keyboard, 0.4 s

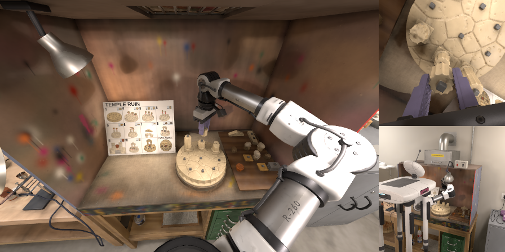R 68 366 463, 0 100 0, -65 0 -76, 32. Base. Head -2 36. Camera 1432, 0 59 80, 100 0 0

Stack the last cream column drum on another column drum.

> a6 f28 w7 i1 q2 l1 x32
